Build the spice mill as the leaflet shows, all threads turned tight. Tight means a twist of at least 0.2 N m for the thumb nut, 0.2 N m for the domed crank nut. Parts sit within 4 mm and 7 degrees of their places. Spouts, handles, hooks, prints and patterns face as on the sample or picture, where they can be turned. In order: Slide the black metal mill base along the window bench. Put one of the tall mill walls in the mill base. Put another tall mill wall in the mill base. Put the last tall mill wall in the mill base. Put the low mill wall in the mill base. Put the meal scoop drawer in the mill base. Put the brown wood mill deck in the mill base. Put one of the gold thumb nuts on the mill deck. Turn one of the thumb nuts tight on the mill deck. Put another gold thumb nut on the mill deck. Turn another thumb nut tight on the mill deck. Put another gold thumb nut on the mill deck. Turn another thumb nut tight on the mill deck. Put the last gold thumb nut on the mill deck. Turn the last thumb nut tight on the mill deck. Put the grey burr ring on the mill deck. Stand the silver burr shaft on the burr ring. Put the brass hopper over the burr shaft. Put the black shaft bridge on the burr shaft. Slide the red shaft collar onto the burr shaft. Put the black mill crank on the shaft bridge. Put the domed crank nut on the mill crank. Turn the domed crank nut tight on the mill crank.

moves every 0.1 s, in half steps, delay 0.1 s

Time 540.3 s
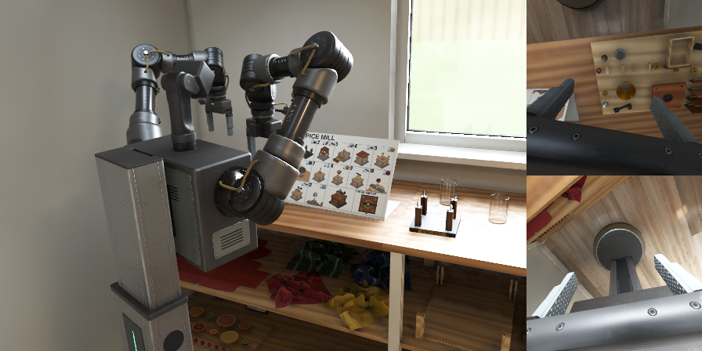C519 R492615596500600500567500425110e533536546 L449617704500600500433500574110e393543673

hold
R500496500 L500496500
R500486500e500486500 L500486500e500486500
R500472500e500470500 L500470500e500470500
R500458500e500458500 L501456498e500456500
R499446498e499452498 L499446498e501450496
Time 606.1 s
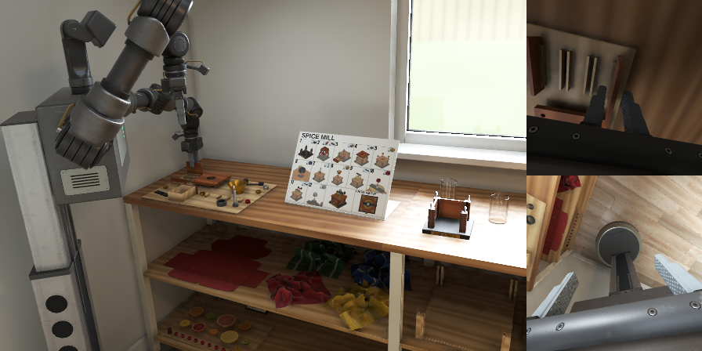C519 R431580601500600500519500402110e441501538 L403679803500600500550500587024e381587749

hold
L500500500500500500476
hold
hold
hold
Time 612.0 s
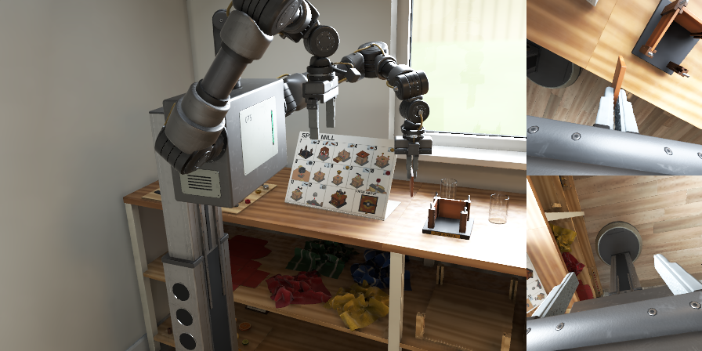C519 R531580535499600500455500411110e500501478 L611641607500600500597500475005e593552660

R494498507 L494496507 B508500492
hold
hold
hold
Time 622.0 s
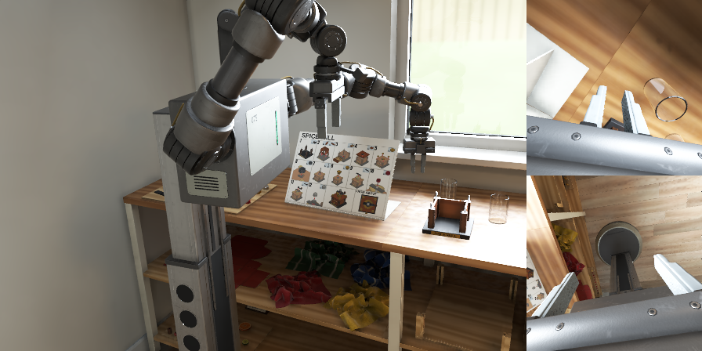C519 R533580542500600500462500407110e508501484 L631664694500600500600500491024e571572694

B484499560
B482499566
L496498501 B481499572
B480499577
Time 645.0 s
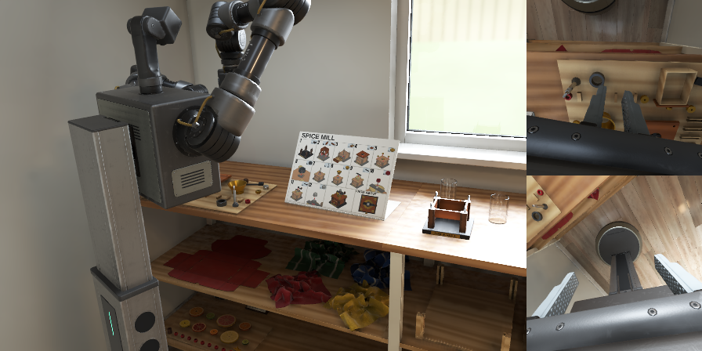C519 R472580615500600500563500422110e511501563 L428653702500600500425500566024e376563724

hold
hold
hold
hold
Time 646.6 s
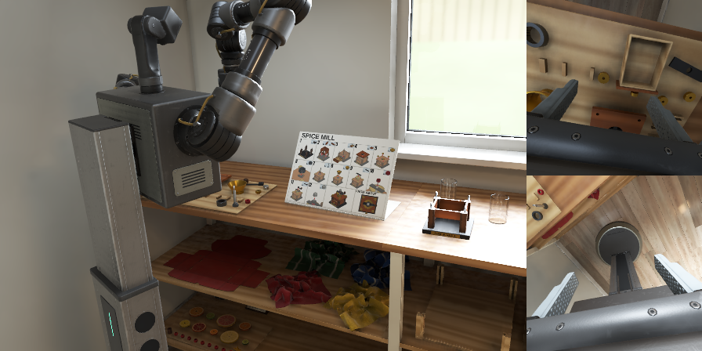C519 R472580615500600500563500423110e511501564 L410668739500600500414500551101e359572722

L452524557502490501500
L475512530
hold
hold
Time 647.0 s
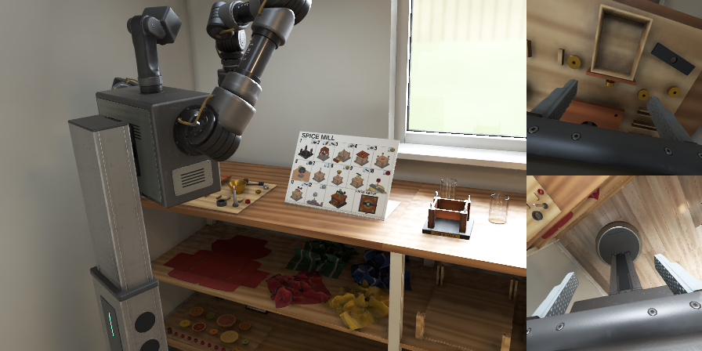C519 R472580615500600500563500423110e511501564 L404671747499600500412499547101e356574722

hold
hold
L506526502
L512552501501502498500
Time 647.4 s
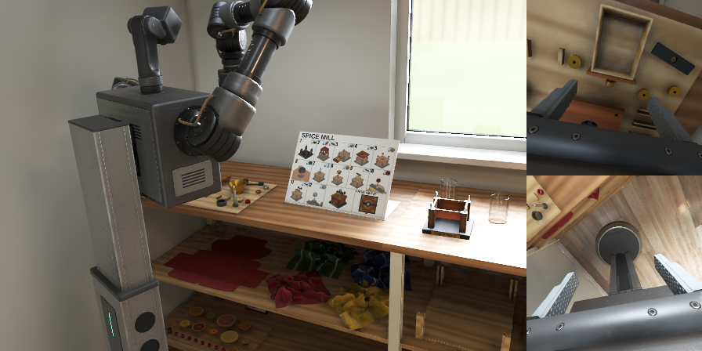C519 R472580615500600500563500423110e511501564 L404672747499600500412499547101e357574722

L510570501
L506568500
L500556500
L500542500e516516503
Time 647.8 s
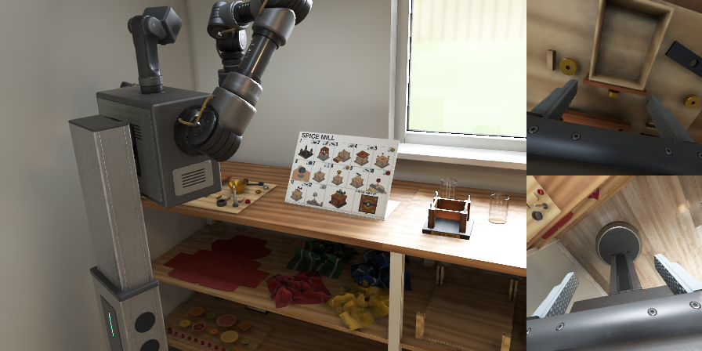C519 R472580615500600500563500423110e511501564 L406685747500600500412500547101e362580723

L498522499e512504503
Le504500501
L501500498
hold
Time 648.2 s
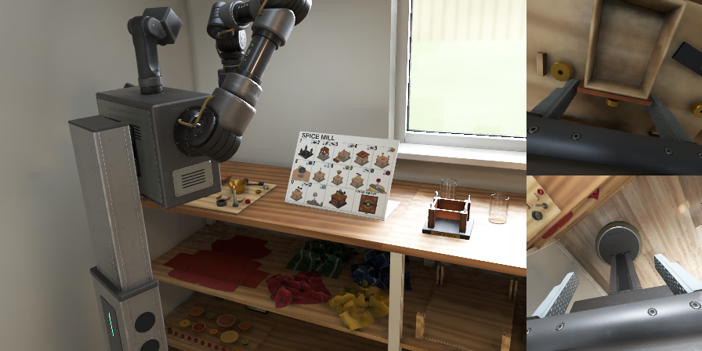C519 R472580615500600500563500423110e511501564 L405688747500600501412500547101e363581723

hold
hold
L500500500500500500460
L500498500500500500460
L500498500500500500460
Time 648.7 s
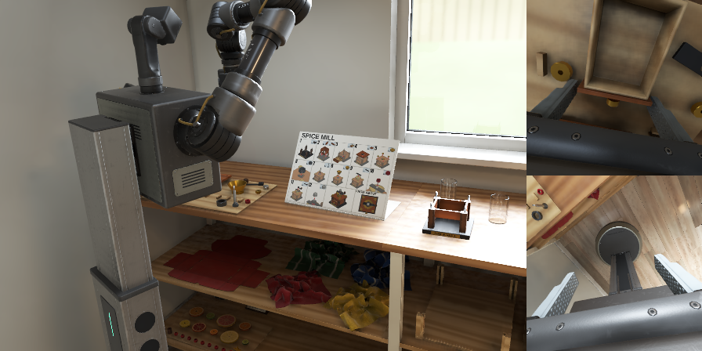C519 R472580615500600500563500423110e511501564 L405688747500600501412500547094e363581723

L500498500500500500460
L500500500500500500490
L500500500500500500490
L501500498500500500490
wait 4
L500470500
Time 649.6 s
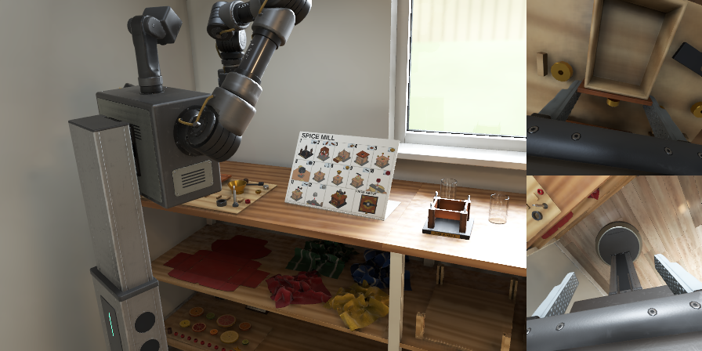C519 R472580615500600500563500423110e511501564 L405688747500600501412500547089e363581723

L506442495500504500500
L527424479500522500500
L550426456499542502500
L568438439499558502500e534464506
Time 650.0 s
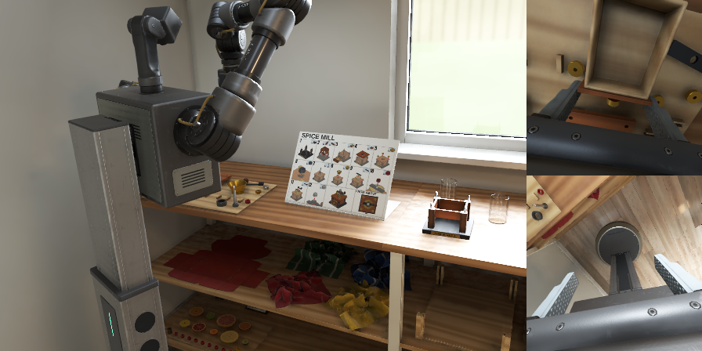C519 R472580615500600500563500423110e511501564 L410676743500600501419500559089e361576723

L575450430498566501500
L572460425498570501500
L568460424498570499500
L561460420500570500500
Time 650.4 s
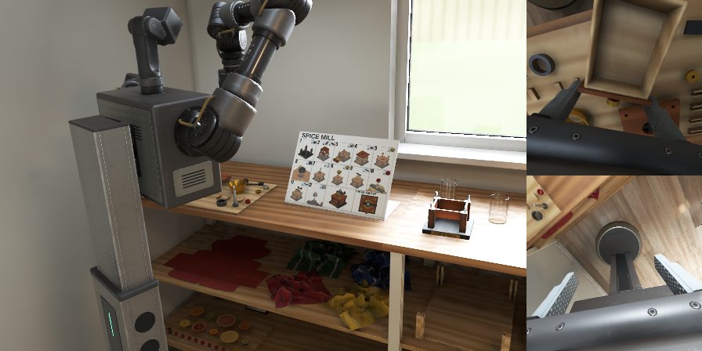C519 R473580615500600500563500423110e511501563 L424667729500600500454500589089e370570724

L555458418500570500500e551468503
L551460419500570500500e556466500
L550458417498570499500
L544460415498570501500
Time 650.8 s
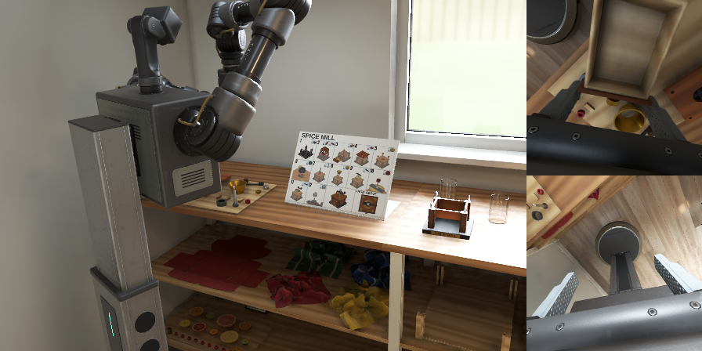C519 R472580615500600500563500423110e511501564 L434659713500600501500499600089e380564724

L537460417499568502500
L529462421500566500500
L524464424500562500500
L516470438499550502500e542470492
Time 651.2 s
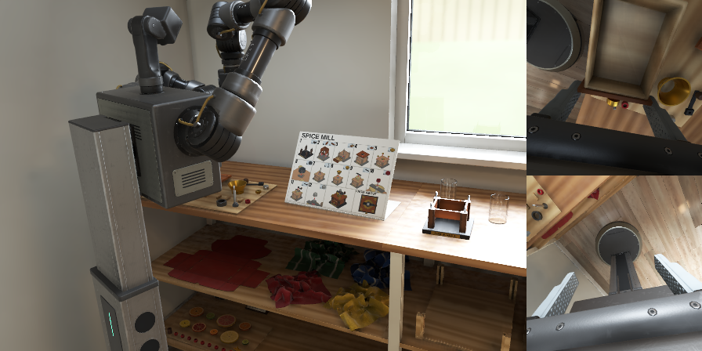C519 R472580615500600500563500423110e511501564 L440652697500600501544499590089e391559723

L511478455499536502500e534474491
L507488477498520499500
L503496490
hold
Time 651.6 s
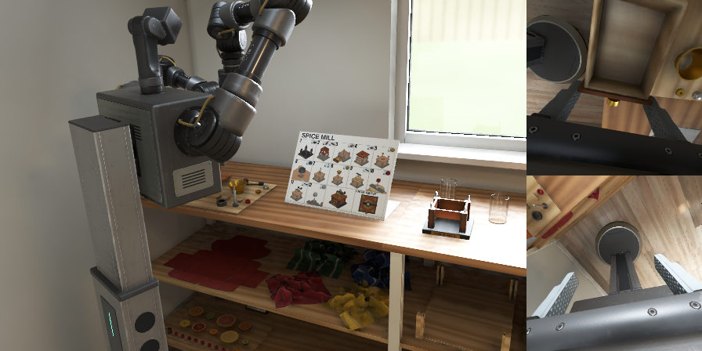C519 R472580615500600500563500423110e511501564 L442649691500600500559500581089e395555722

L500500500500500500500
hold
B501500498
B504500491
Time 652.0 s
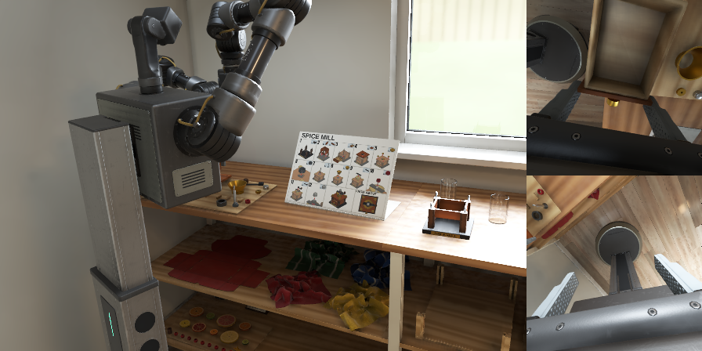C519 R473580615500600500563500422110e511501563 L442649691500600500559500581089e395556722

B508500481
B512500470
B515499462
B519499453
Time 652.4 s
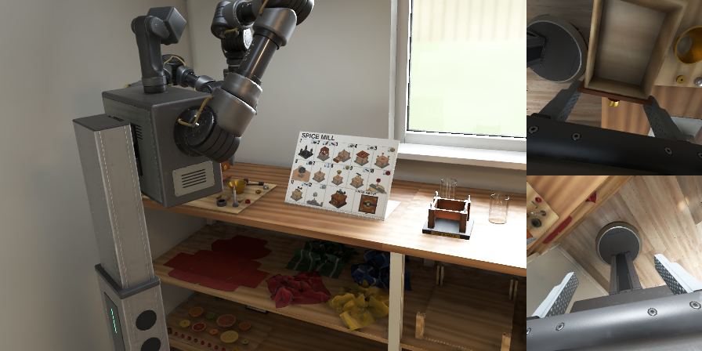C519 R479580613500600500556500417110e514501558 L455649691500600500566500576089e412556725

R505500497 B522499446
L502498499 B526499438
B528498433
B530498427
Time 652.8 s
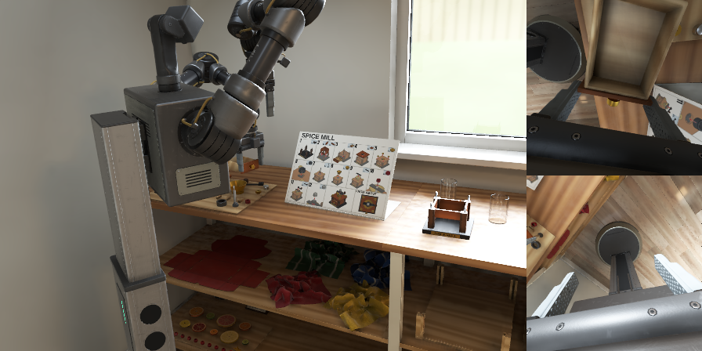C519 R495579605500600500541500409110e519501545 L486649686500600500578500562089e449556728

R503500497 B531498423
B532498422
L499498496 B533497418
B533497419
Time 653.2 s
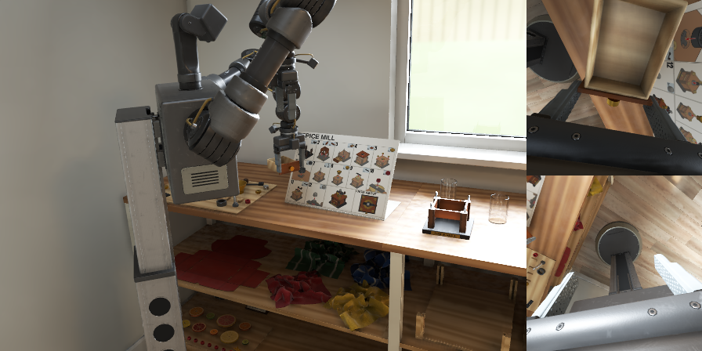C519 R513580591500600500518500402110e522501526 L523649672500600500591500542089e497555721

B532497421
B531498425
B530498427
B527498433
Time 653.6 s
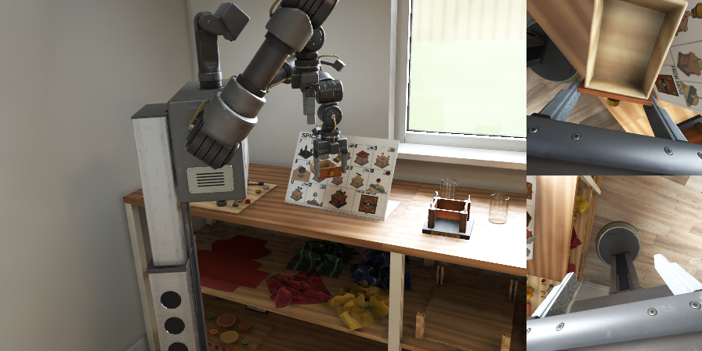C519 R527580573500600500495500400110e521501509 L556649650500600500598500521089e541555704

L498498501 B525498437
B522498446
B519499453
R498500501 L498498501 B515499463
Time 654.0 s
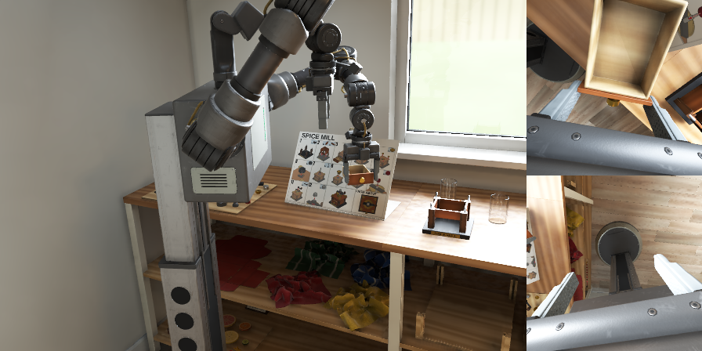C519 R534580558500600500478500402110e517501496 L575649630500600500600500504089e570555685

B511499471
B507499480
L497498503 B503499490
R497498503
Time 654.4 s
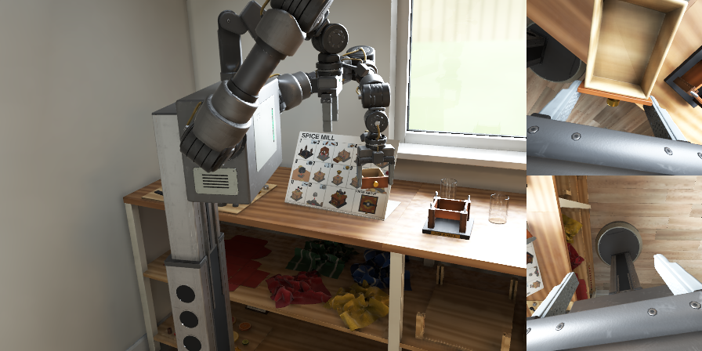C519 R536580553500600500473500404110e516501492 L581649622500600500600500498089e579555678

L497500503
R499500502
hold
hold
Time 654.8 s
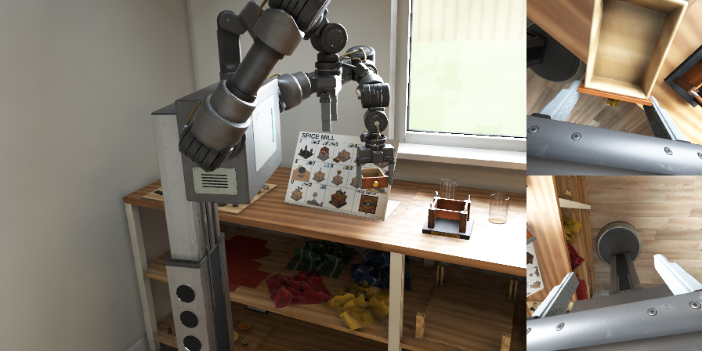C519 R536580554500600500472500404110e515501492 L581649622500600500600500498089e579556678

hold
hold
hold
L519512491500516500500 B500500500
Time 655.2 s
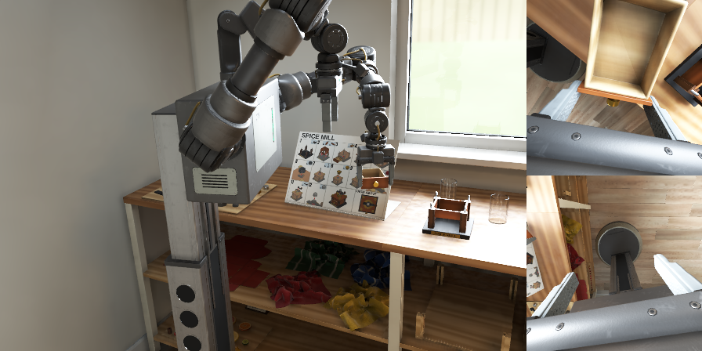C519 R536580554500600500472500404110e515501492 L581649622500600500600500497089e580556678

L542524479500534500500
L562536468500548500500
L570540462500556500500
L560536467501550498500
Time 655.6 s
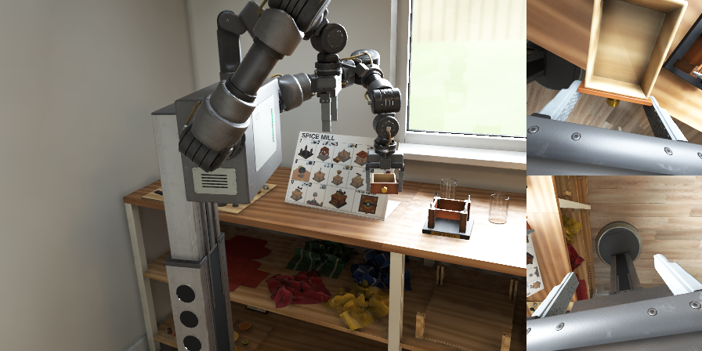C519 R536580554500600500472500404110e515501492 L591655617499600500595501469089e583560671

L545528476501538498500
L523514486501520498500
hold
hold
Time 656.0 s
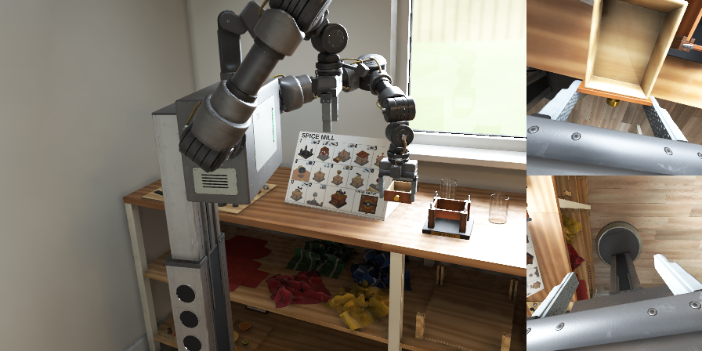C519 R536580554500600500472500404110e515501492 L597659613500600500588500453089e585562666

hold
hold
L506514473e510502474
L514530446
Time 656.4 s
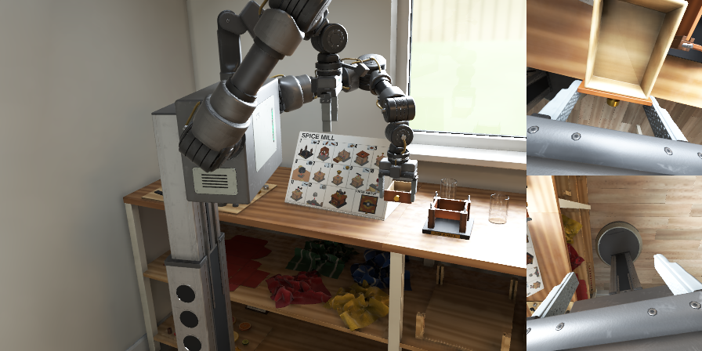C519 R536580554500600500472500404110e515501492 L597660612500600500588500453089e586562665

L521544421500502500500
L529550415
L549554425
L567556441
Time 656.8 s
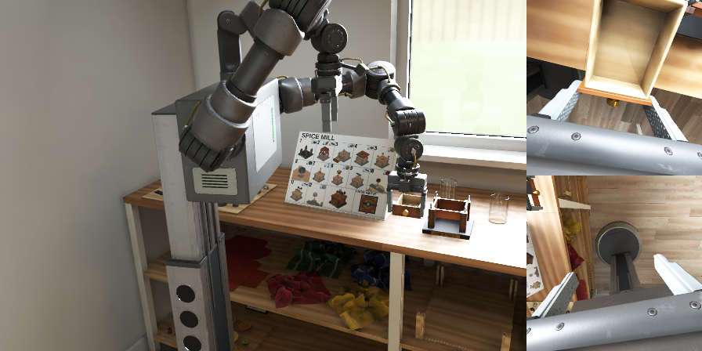C519 R536580553500600500472500404110e515501492 L603669597499600500588501452089e590570648

L580554455
L580554461e507540421
L571550471
L561544478
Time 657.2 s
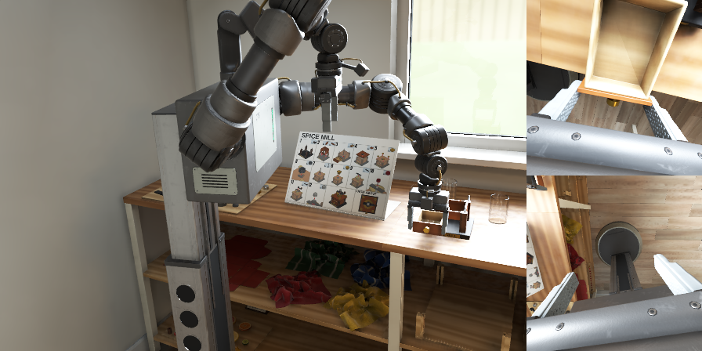C519 R536580554500600500472500404110e515501492 L619681588499600500588501452089e591578633

L546538491
L533530501
L517516505
L507506504
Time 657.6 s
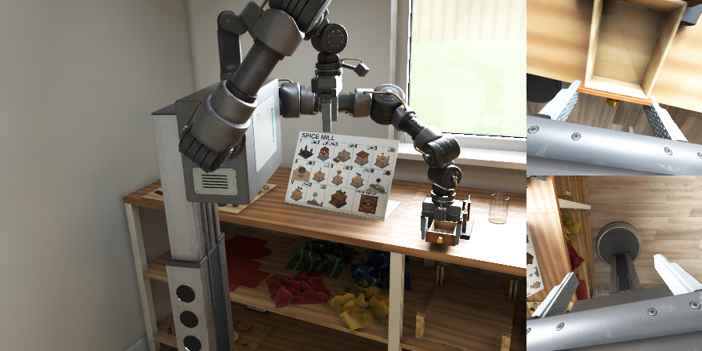C519 R536580553500600500472500404110e515501492 L625686587500600500588500452089e590584627

hold
hold
hold
L501498502
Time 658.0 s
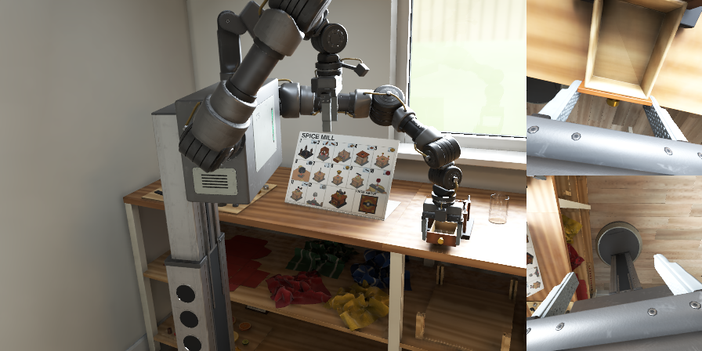C519 R536580553500600500472500404110e515501492 L625686587500600500588500452089e590584627

L503498505
L504498507
L504498507
L504500507
